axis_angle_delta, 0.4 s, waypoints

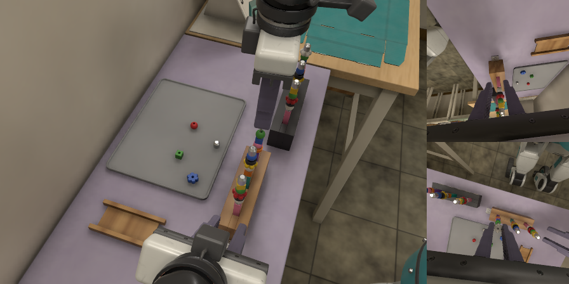R 372 -243 179, 0 0 -100, -7 100 0, 20. L 384 -72 111, -5 -70 -71, 100 -7 -1, 28. Base. Camera 355 151 605, 14 -59 -79, -96 -27 3

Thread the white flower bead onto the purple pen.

right position: 0.0 0.0 -2.7; rotation: 0.47 -0.88 -0.01 0.1; gripper: 0.0
left position: 0.0 0.0 0.0
base: 0.0 0.0 0.0
